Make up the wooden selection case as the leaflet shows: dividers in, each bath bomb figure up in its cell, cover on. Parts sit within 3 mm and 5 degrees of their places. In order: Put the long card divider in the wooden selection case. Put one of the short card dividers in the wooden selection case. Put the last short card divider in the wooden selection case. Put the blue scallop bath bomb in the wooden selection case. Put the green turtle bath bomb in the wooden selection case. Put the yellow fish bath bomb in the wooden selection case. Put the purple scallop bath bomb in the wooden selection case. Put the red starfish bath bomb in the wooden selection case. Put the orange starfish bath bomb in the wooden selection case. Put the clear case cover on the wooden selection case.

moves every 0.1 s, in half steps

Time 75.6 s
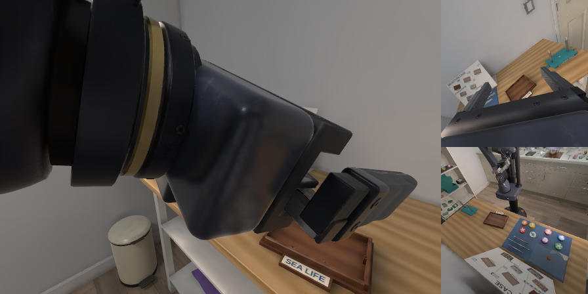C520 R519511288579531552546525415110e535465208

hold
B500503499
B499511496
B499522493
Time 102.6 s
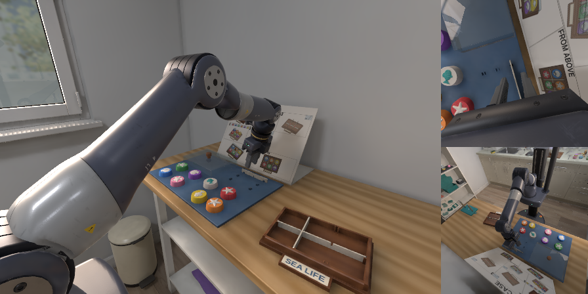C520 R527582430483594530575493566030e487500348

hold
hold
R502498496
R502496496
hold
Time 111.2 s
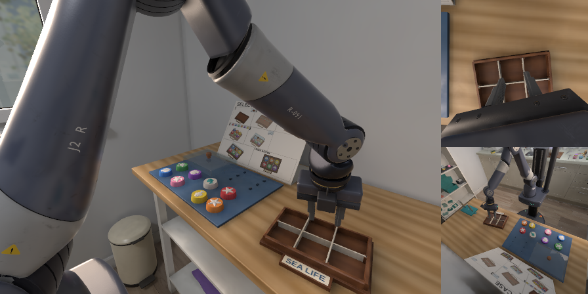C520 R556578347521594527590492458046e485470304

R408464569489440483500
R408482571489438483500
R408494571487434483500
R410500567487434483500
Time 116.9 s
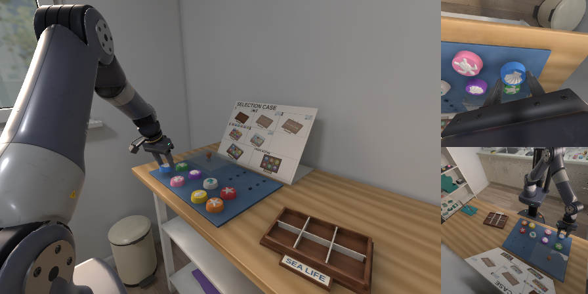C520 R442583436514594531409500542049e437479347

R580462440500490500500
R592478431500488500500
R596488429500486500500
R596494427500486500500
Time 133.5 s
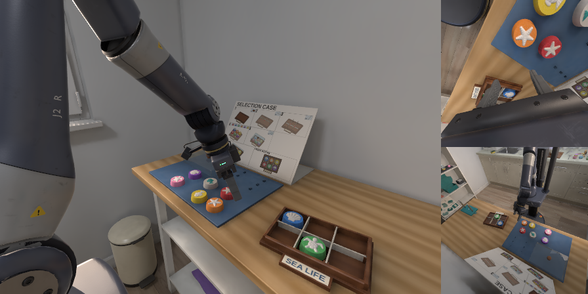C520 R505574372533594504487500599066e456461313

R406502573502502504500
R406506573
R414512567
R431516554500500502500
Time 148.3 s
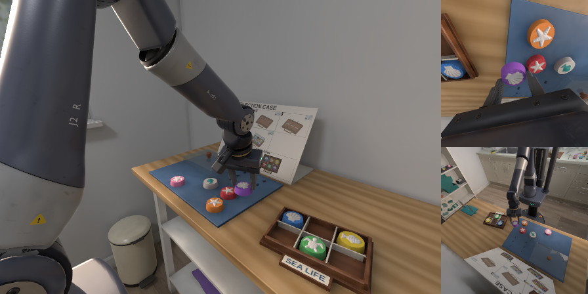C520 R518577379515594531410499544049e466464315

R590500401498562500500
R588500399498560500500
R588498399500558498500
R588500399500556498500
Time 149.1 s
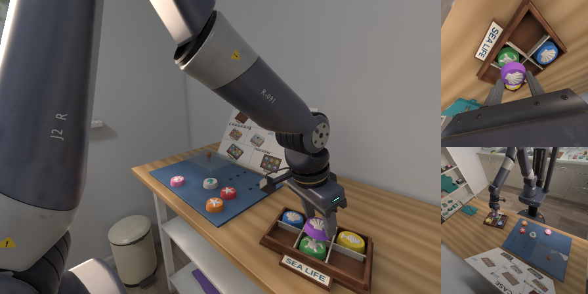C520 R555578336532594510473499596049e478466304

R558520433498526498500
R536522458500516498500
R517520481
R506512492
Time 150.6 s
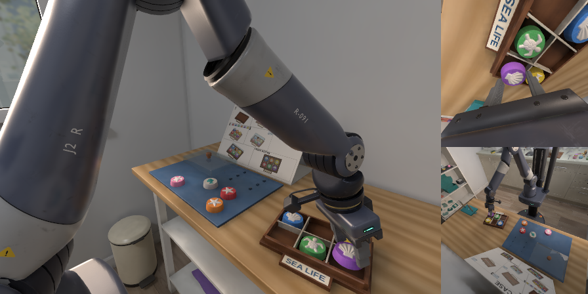C520 R564585326534594505485500599049e486470302

R500522500500500498500
R500522498
R498518498
R498512498
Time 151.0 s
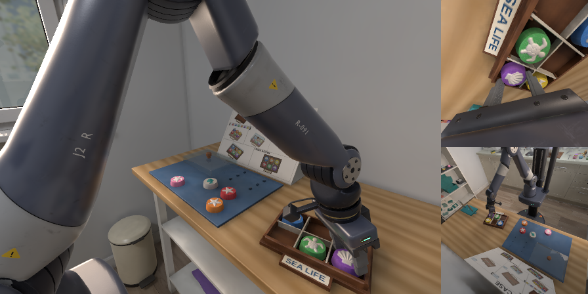C520 R564589326535594505485500599049e488472303

R498506500
hold
hold
R500498500
hold
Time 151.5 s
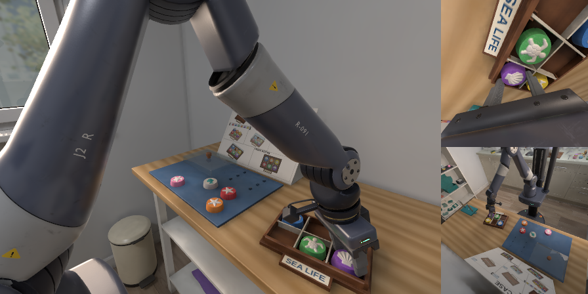C520 R564589326535594505486500599049e489472303

hold
R498500498
R498500498500500500510
R498500498500500500504
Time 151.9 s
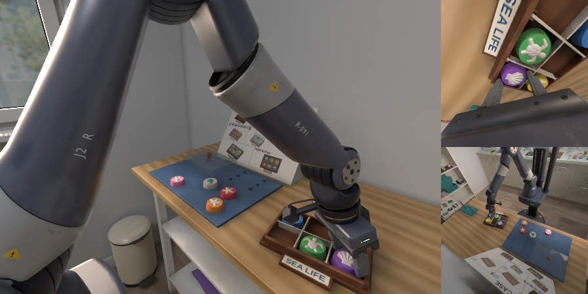C520 R564589326535594505485500599057e489472303

hold
R500492498
R498482500500500500513
R494464506500498500500
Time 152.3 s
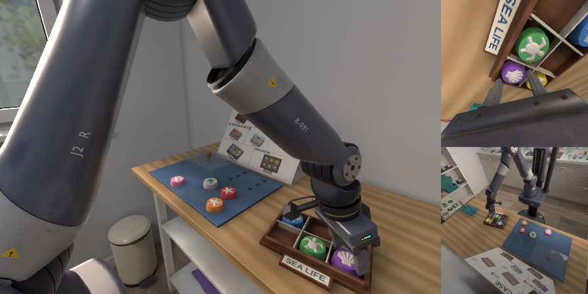C520 R564587327535594505485500599058e488471303

R489448513500494500500
R468442534500486500500
R444450563500476502500
R429466582500470502500
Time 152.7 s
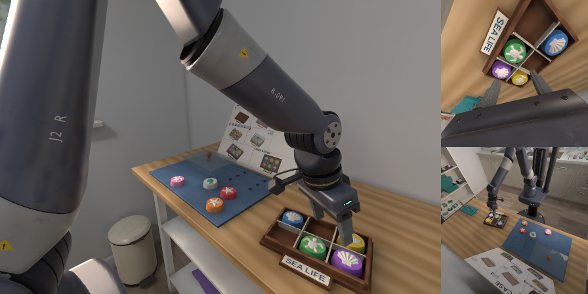C520 R555576337533594510472500596066e478466303

R423482592500466502500
R419494591500464502500
R419498591500462502500
R418500593500460502500
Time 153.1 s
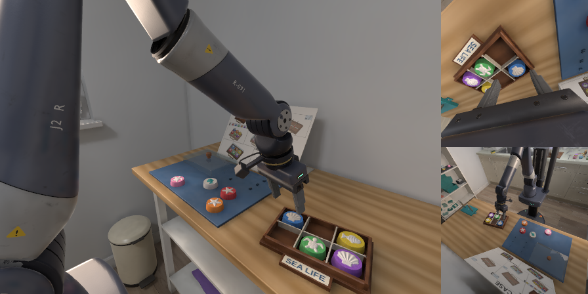C520 R538574357529594517447500585066e470463307

R418500593500458502500
R418500593500460502500
R418500593502460502500
R418502593502462502500
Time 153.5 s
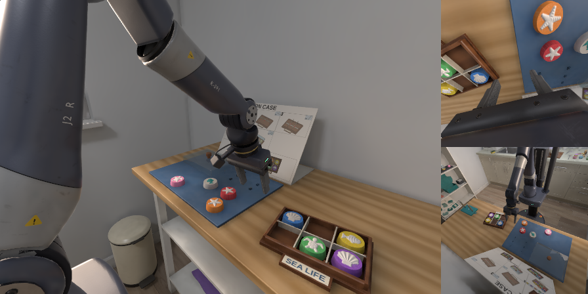C520 R520574378522594525424500565066e465463313

R421504592500466502500
R429512580500472500500
R442518565502478500500
R461520544502484502500
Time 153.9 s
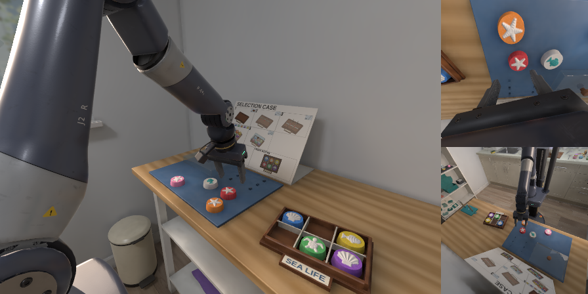C520 R506577394516595528413500550066e462466321

R481518525500490502500
R492514508
hold
hold
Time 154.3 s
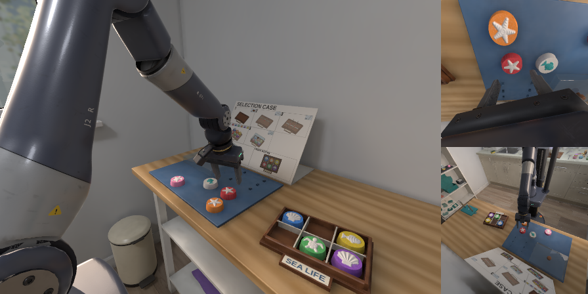C520 R504580396515595528412500547066e463467325

hold
hold
hold
R502498496
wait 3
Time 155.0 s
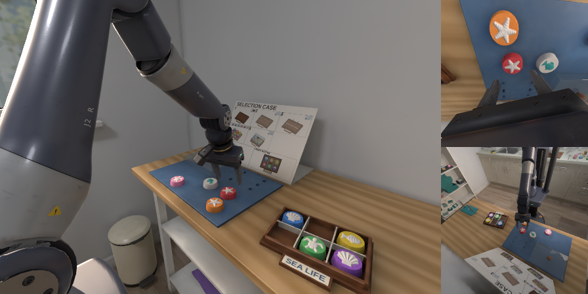C520 R504580396515595528412500547066e463467324

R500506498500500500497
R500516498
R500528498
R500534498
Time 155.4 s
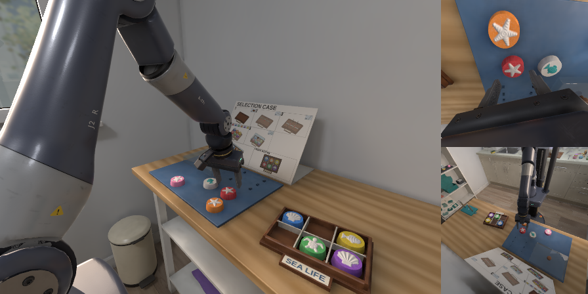C520 R504584396515595528412500547063e464469326

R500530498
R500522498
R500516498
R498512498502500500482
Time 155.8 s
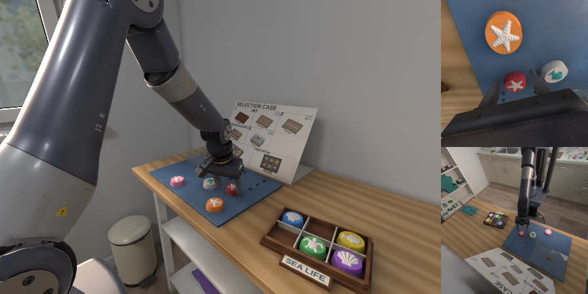C520 R504589396515595528412500547063e465471329

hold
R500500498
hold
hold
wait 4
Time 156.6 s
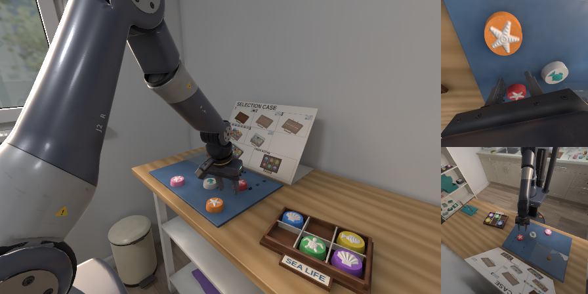C520 R504590396515595529412499547045e466471330

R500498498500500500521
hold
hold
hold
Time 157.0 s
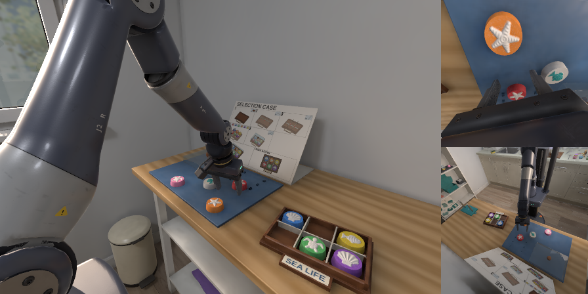C520 R504590396515595529412499547066e466471330

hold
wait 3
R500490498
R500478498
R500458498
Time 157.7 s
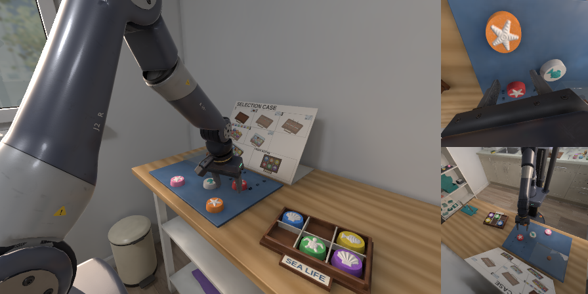C520 R504587396515595529412499547066e465470328

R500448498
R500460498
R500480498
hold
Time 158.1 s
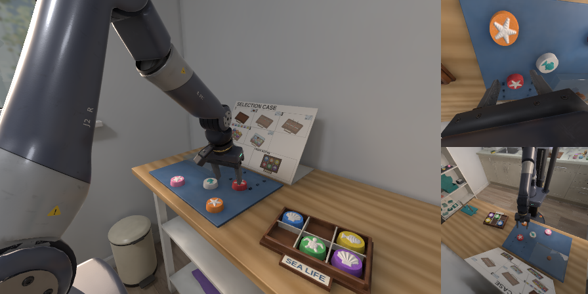C520 R504580396515595529412499547066e463467324

hold
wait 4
R504492504500498498500
R509488513500496498500
R522488529500492500500
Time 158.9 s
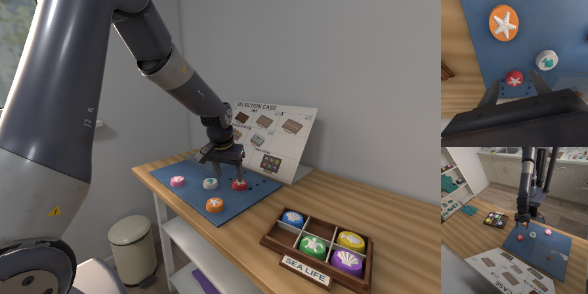C520 R506578398515595529411500545066e463467325

R536492544502488500500
R539500548502486500500
R536504544502486500500
R524508529502490498500
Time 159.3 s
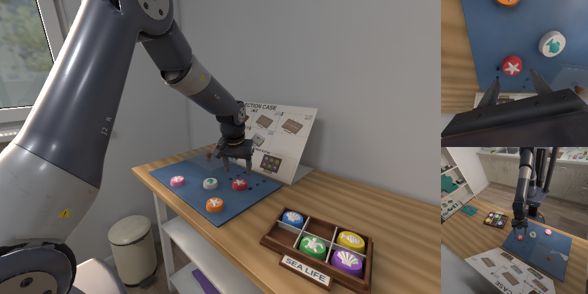C520 R514579408512594531407500536066e468473331

R513508515502494498500
R504504504
hold
hold
hold
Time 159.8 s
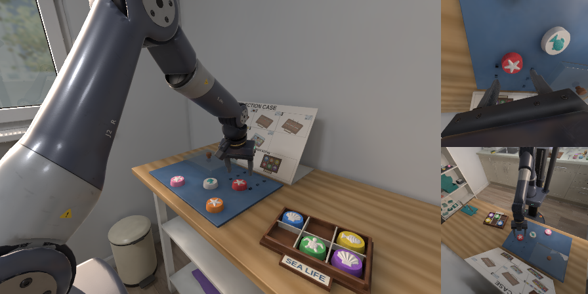C520 R515580409512594532406500535066e470474333

R500506498500500500497
R500516498
R500526498500502500500
R500532498
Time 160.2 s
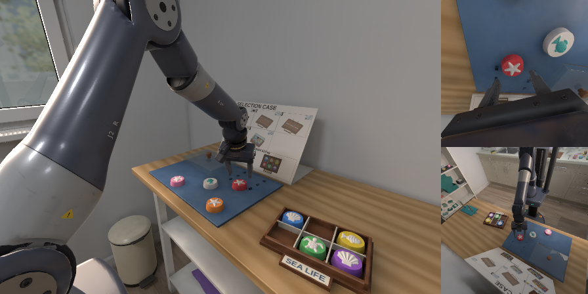C520 R515583409512594532406500535063e471476334

R500530498
R500524498
R500514498
R500510498500500500482
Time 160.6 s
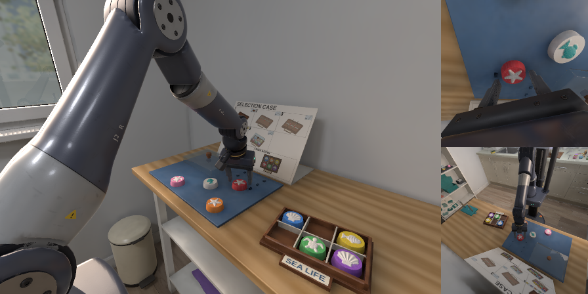C520 R515589410512594531406500535063e472478336

hold
hold
R498498498
hold
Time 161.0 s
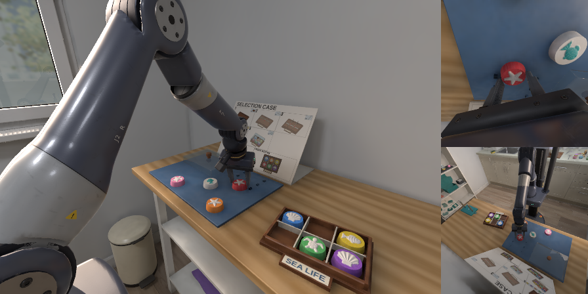C520 R515590409512594531406500535049e472479337

hold
R500498496500500500494
hold
R500498498
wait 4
R500488498
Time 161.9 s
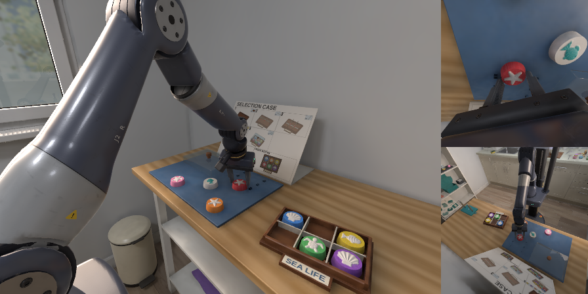C520 R515590409512594531406500535049e472478337

R500476496
R505462484502506500500
R510452469502514500500
R522452437500528500500
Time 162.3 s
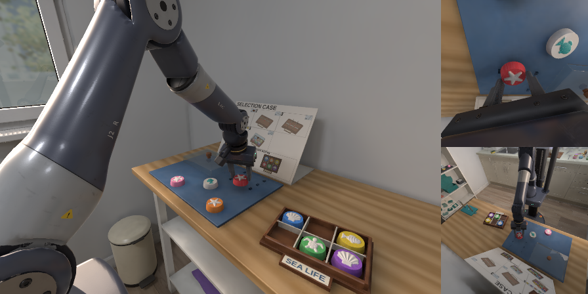C520 R516583406514594531408500540049e470474332

R533460406498544500500
R541476388500556500500
R545488378500562500500
R545496378500564500500
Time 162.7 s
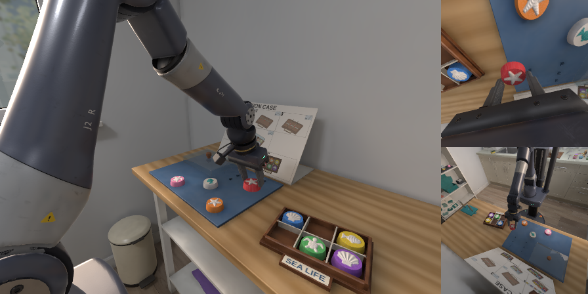C520 R524577384524594524430499572049e468467320

R543500378498566500500
R541504380498564500500
R541508384498558500500
R536514400500546500500
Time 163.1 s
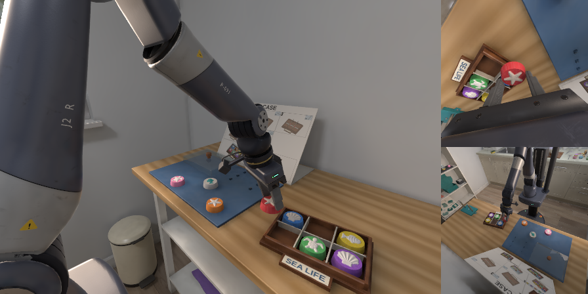C520 R533578358532594511470499595049e468464311

R527520421500534498500
R515522451498518498500
R507520476498506500500
R503512490
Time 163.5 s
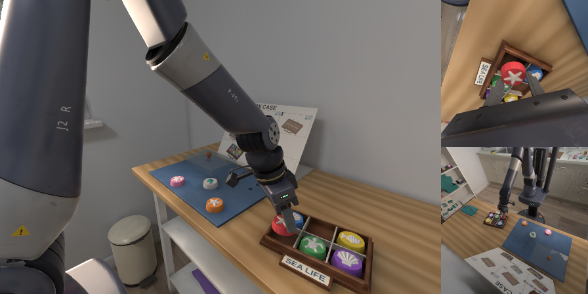C520 R537582347533594505486500599049e471464309

R500504496
hold
hold
hold
R502508500
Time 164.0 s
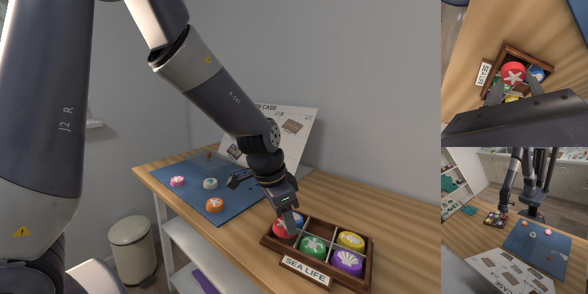C520 R537583346533594505485500599049e471464309

R502516500
R500522500
R498524498
R500518498502500498500
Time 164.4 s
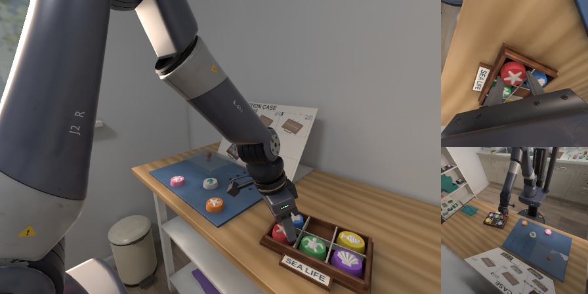C520 R538588346533594505485500599049e474466311

R500512498
hold
hold
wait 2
R498500498500500500510
